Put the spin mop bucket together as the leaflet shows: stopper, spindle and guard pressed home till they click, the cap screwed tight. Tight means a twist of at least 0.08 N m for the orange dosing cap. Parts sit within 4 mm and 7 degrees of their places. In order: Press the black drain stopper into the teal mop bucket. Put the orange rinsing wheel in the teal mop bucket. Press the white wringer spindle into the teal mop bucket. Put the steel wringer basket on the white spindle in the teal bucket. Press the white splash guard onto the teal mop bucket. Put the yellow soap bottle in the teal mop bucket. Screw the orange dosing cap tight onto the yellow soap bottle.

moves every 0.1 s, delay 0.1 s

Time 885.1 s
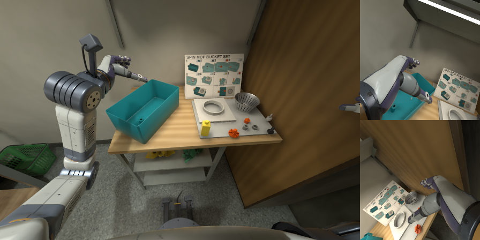C546 R615547311457537582589502545096t515488623i521606624m504606625r487607622l472604602e623606230 L461546356561542567562527427096t515512623i521394624m504394625r487393622l472396602e415607288 E496546

hold
R500498500 L500498500
R500495500e500495500 L500495500e500495500
R500489500e499489500 L500489500e500489500
R500483500e499483499 L500483500e500483499
R500478500e500478500 L500478499e500478500
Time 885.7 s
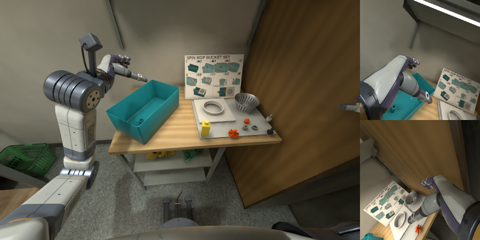C546 R615546311457537582589502545096t515488623i521606624m504606625r487607622l472604602e623606230 L461545356561542567562527427096t515512623i521394624m504394625r487393622l472396602e415607288 E496546

R500473500e503473501 L500473500e500474503
R500472500e504472502 L500472500e501473504
R500475500e502475501 L500475500e501475502
R500476500e501476501 L500476500e501476501
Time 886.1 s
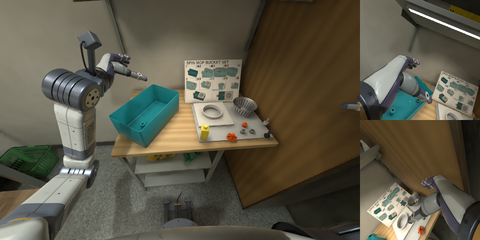C546 R615545311457537583589502545096t515488623i521606624m504606625r487607622l472604602e624605231 L461544356561542568562527427096t515512623i521394624m504394625r487393622l472396602e415606289 E496546

R500478500e499478500 L500477500e500477500
R500477500e500477500 L500477500e500477500
R500477500e500477500 L500478500e500477500
R500477500e500477500 L500478500e500478499
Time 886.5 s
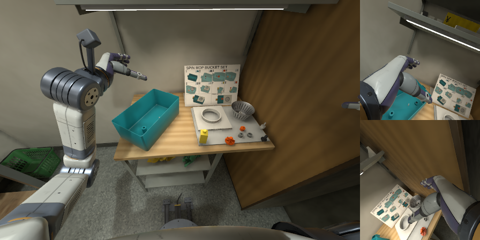C546 R615545311457537582589502545096t515488623i521606624m504606625r487607622l472604602e624605231 L461544356561542567562527427096t515512623i521394624m504394625r487393622l472396602e415606289 E496546

R500477500e500477500 L500477500e500477500
R500479500e499479499 L500478500e500478499
R500478500e500478500 L500477500e500477500
R500477500e500477500 L500477500e500477500
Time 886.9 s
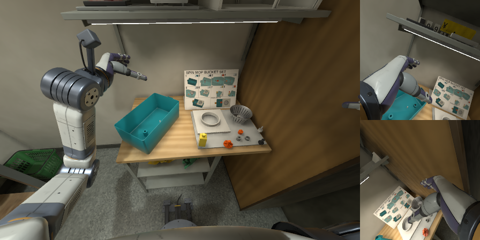C546 R615545311457537582589502545096t515488623i521606624m504606625r487607622l472604602e624605231 L461544356561542567562527427096t515512623i521394624m504394625r487393622l472396602e415606289 E496546

R500477500e500477500 L500477500e500477500
R500478500e499478500 L500478500e500478499
R500478500e499478500 L500478500e500478499
R500477500e500477500 L500477500e500477500
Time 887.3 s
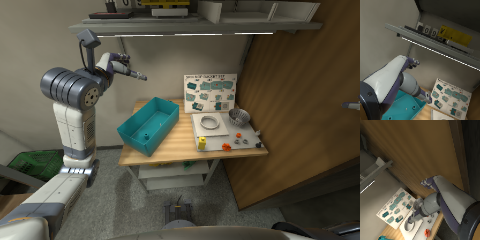C546 R615545311457537582589502545096t515488623i521606624m504606625r487607622l472604602e624605231 L461544356561542567562527427096t515512623i521394624m504394625r487393622l472396602e415606289 E496546

R500477500e500477500 L500477500e500477500
R500477500e500477500 L500477500e500477500
R500479500e498479499 L500480500e500479498
R500484500e495484497 L500484500e499482495
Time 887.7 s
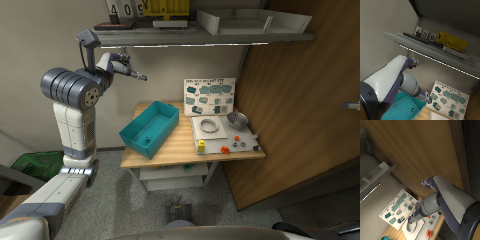C546 R615545311457537582589502545096t515488623i521606624m504606625r487607622l472604602e624605231 L461544356561542567562527427096t515512623i521394624m504394625r487393622l472396602e415606289 E496546

R500490500e495490497 L500490500e499488496
hold
L500499500
hold
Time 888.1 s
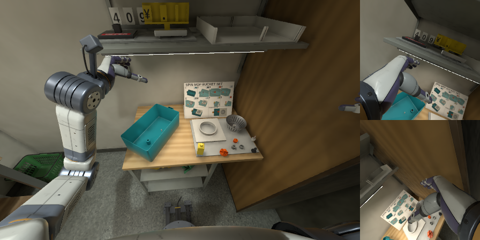C546 R615547311457537582589502545096t515488623i521606624m504606625r487607622l472604602e622607230 L461546356561542567562527427096t515512623i521394624m504394625r487393622l472396602e415608288 E496546

hold
R500499500
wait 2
Li501500500r500511501l500502501
Li502500500m501500500r500542494l502524507
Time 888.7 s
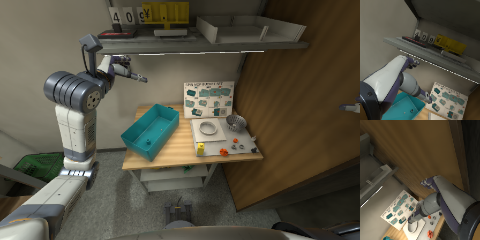C546 R615547311457537582589502545096t515488623i521606624m504606625r487607622l472604602e623606230 L461546356561542567562527427096t515512623i521394624m504394625r487393622l472396602e415607288 E496546

Li502500500m502500500r502563467l506554496
Lr503551448l507561468
Ll505539455
Ll501511465
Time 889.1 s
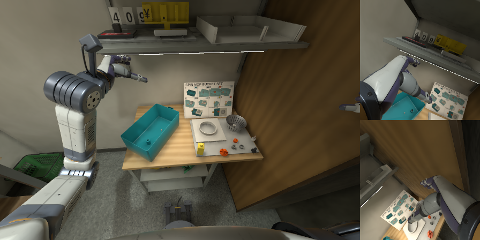C546 R615547311457537582589502545096t515488623i521606624m504606625r487607622l472604602e623606230 L461546356561542567562527427096t515512623i523395624m506394625r489457591l477450598e415607288 E496546

Ll500499484
Lt500499500i501501500m500501500r500499495l500499494
R499507501498499501500 L497506499499499500500t500488501i501515501m500512500l501500497
R497519503495498504500 L493515497496496501500i500515501
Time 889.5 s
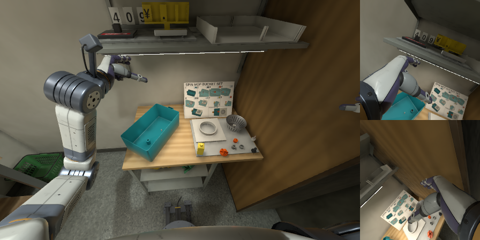C546 R615547311457537582589502545096t515488623i521606624m504606625r487607622l472604602e623606230 L461545356561542567562527427096t515512623i523395624m506394625r490460569l478461561e415607288 E496546

R494534506491497507500 L487527494493493501500t500486501i500513500m500512500r500500499
R492544508488497509500 L483536493491491501500t500488500i500512500m500512500
R490552509485496510500 L480544491490490501500t500487500i500512500m500512500
R489556509484495510500 L479547491489490502500t500487500i500512500m500512500e490517472
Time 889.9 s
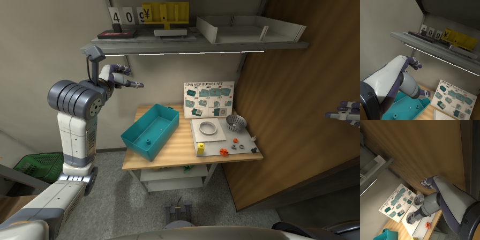C546 R613558313451542577587514548096t515488623i521606624m504606625r487607622l472604602e619610227 L457555354555548569568522430070t515496624i524413625m506409625r490460566l479461560e413611283 E496546

R487558506483495511500 L478549490488489502500t500488500i500512500m500512500e489516471
R485559503484495511500 L477549491488488502500t500490500i500507500m500512500e490514471
R483558499484495512500 L477550491488488502500t500491500i500505500m500507500e493514471
R481558496484495512500 L477550491488488502500t500498500i500503500m500505500e493513471
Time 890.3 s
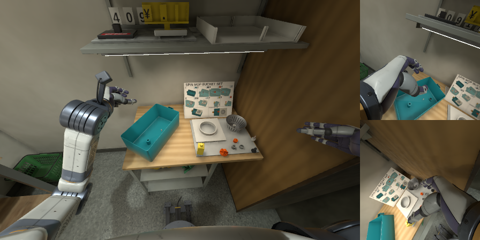C546 R608581315440549564580536548096t515488623i521606624m504606625r487607622l472604602e613614221 L448574351544559568577514438040t515481624i524428625m506425625r490460566l479461560e410618272 E496546

R479555493484496511500 L477549491488488502500t500497500m500503500e494512472
R477555491484496511500 L477549491488488502500t500496499i500503499m500503499r500500499l500500499e495510474
R475553488485496511500 L477550491488488502500t501485496i499508498m500508497r500500497l500500498e496509474
R473552484485496512500 L478549491488489502500t500495499i500503499m500503499r500500499l500500499e497508476
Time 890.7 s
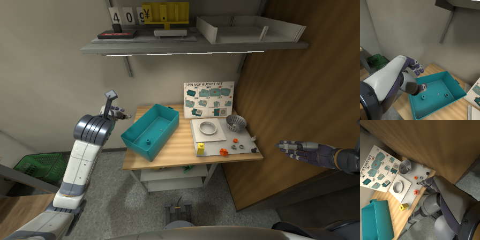C546 R599603312428550549569558542096t515488623i521606624m504606625r487607622l472604602e607617214 L438594347531571564586507450030t515476624i524431625m506431625r490460566l479461560e407623261 E496546

R472549481486496512500 L478548492488489502500t501491498i499505499m500505499r500500498l500499498e498507478
R471545480486497511500 L479545492489489501500t499508502i500495501m501496502r500500502l500500501e499506481
R473540482488497510500 L481540493490490501500
R476535484489497508500 L484535494491492501500m500496501
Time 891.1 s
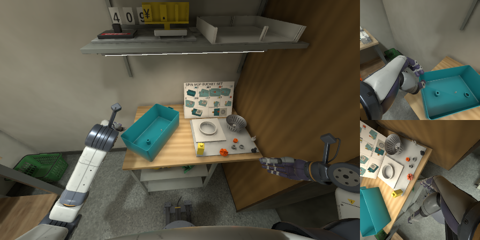C546 R588622305419545536557576533096t515488623i521606624m504606625r487607622l472604602e599620206 L429613344521580556593502462017t516467622i523436624m506435624r490460564l479461558e406626252 E496546

R481529487491497507500 L487529495493494501500
R485523489493498505500 L490524496495495501500
R491515493495499504500 L493515498497496501500
hold
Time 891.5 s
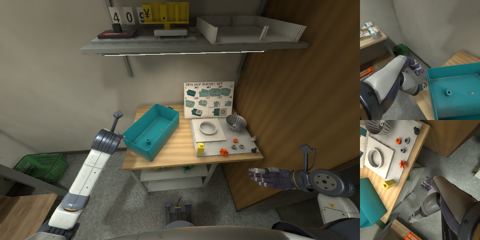C546 R579634299413541528547585524096t515488623i521606624m504606625r487607622l472604602e594620202 L424625341515586549596500471029t515475624i523431625m506431625r490460566l479461559e406627247 E496546

R499501499
hold
hold
hold
B500500496
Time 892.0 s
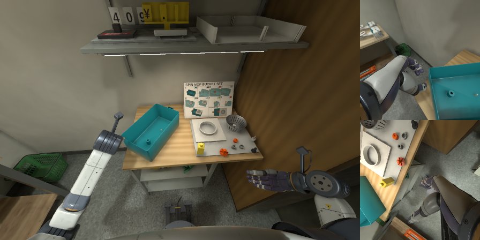C546 R578636298412540526546586523096t515488623i521606624m504606625r487607622l472604602e594620201 L423627341514586548596500473029t515475624i523431625m506431625r490460566l479461559e407627247 E496546

B501500488
B501500479
B502500471
B502500463
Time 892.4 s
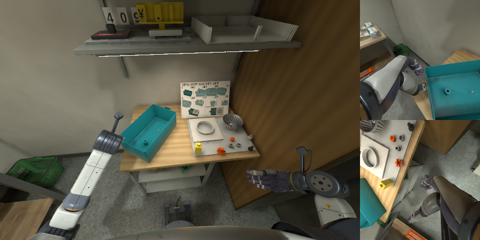C546 R578636298412540526546586523096t515488623i521606624m504606625r487607622l472604602e594620202 L423627341514586548596500473029t515475624i523431625m506431625r490460566l479461559e407627246 E496546

B502500456
B502500449
B503501442
B504501436
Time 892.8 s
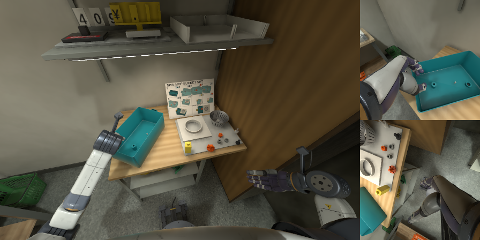C546 R578636298412540526546586523096t515488623i521606624m504606625r487607622l472604602e594620203 L423627341514586548596500473029t515475624i523431625m506431625r490460566l479461559e406627244 E496546

B504500432
B505501426
B505502420
B505502417
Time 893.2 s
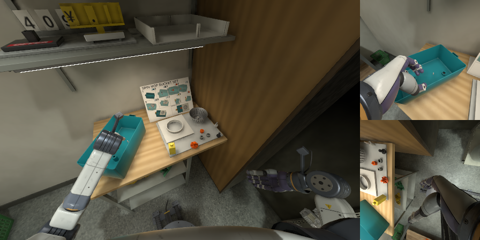C546 R578636298412540527546586523096t515488623i521606624m504606625r487607622l472604602e594620204 L423627341514586548596500473029t515475624i523431625m506431625r490460566l479461559e406627243 E496546

B504502416
B505502413
B505502413
B505503411
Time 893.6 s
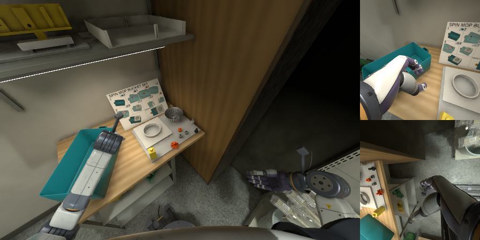C546 R578636298412540527546586523096t515488623i521606624m504606625r487607622l472604602e595620204 L423627341514586548596500473029t515475624i523431625m506431625r490460566l479461559e406627243 E496546

B504504413
L499500499500500500500 B504504415
B504504416
B503503420
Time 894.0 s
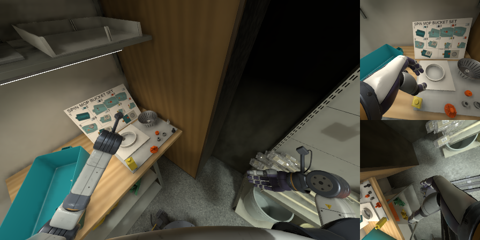C546 R578636298412540527546586523096t515488623i521606624m504606625r487607622l472604602e595620204 L423627341514587548596500473029t515475624i523431625m506431625r490460566l479461559e406627244 E496546

B503503424
B502503427
B502504433
B502503438
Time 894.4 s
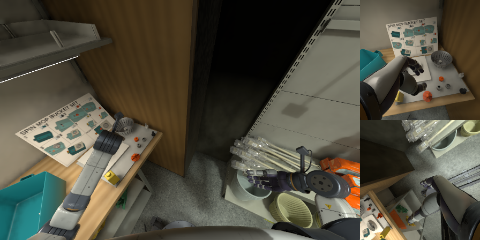C546 R578636298412540526546586523096t515488623i521606624m504606625r487607622l472604602e594620203 L423627341513587548596500473029t515475624i523431625m506431625r490460566l479461559e406627244 E496546

B501503445
B501502451
B501502458
B500502466
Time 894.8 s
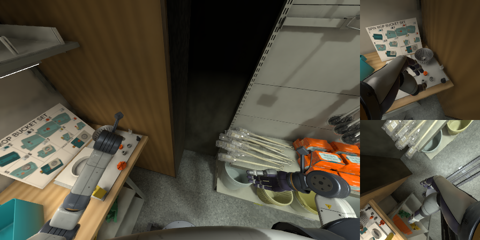C546 R578636298412540527546586523096t515488623i521606624m504606625r487607622l472604602e594620203 L423627341514587548596500473029t515475624i523431625m506431625r490460566l479461559e406627245 E496546

B500501475
B501501482
L500500500 B500501491
hold
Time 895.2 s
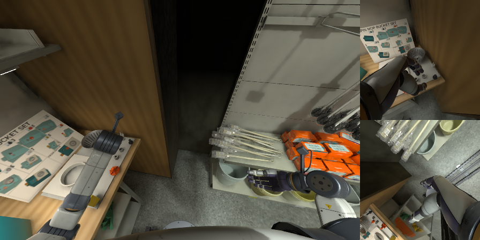C546 R578636298412540527546586523096t515488623i521606624m504606625r487607622l472604602e594620202 L423627341514587548596500473029t515475624i523431625m506431625r490460566l479461559e407627247 E496546

hold
hold
hold
hold
E509500
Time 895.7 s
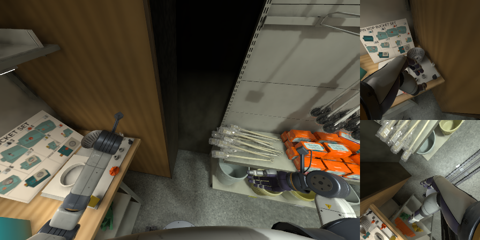C546 R578636298412540526546586523096t515488623i521606624m504606625r487607622l472604602e594620201 L423627341514586548596500473029t515475624i523431625m506431625r490460566l479461559e407627247 E496546

E531501
E563503
E597505
E626506
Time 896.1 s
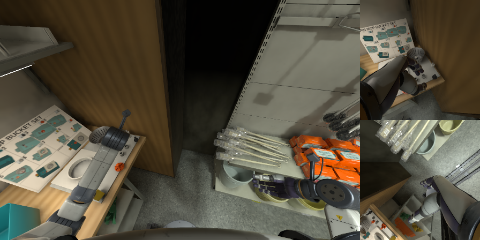C546 R584636291415540535548586518096t515488623i521606624m504606625r487607622l472604602e591620193 L434627348518587547593500464029t515475624i523431625m506431625r490460566l479461559e409627256 E501546

E645507
E651507
E644507
E626506
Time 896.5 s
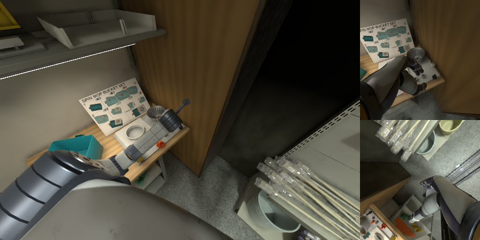C548 R604635238446540574550586490096t515488623i521606624m504606625r487607622l472604602e558619151 L507626366540587530560500420029t515475624i523431625m506431625r490460566l479461559e437627301 E533548

E598505
E562503
hold
hold
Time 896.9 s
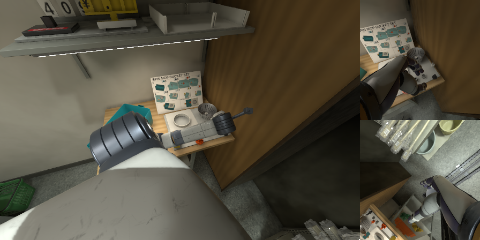C549 R597635191485540590540586469096t515488623i521606624m504606625r487607622l472604602e517619134 L567626349549587509518500402029t515475624i523431625m506431625r490460566l479461559e475626322 E560549

hold
hold
hold
hold
L506509507500499501500
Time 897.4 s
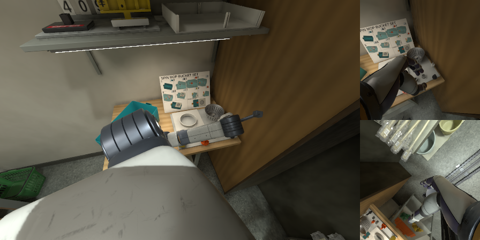C549 R595635187489540591539586467096t515488623i521606624m504606625r487607622l472604602e513619133 L572626346550587507514500401029t515475624i523431625m506431625r490460566l479461559e479626323 E562549

L512519516500498502500
L519531524499497504500
L521537527499496504500
L522542527499496504500e516499501
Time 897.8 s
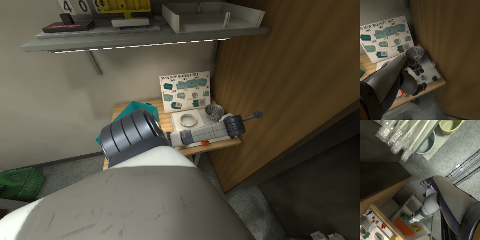C549 R595635187489540591539586467096t515488623i521606624m504606625r487607622l472604602e513619134 L576632352547588508516500401029t515475624i523431625m506431625r490460566l479461559e482626323 E562549

L521545526499497504500
L518543523500497503500
L516541520500497503500
L511535514
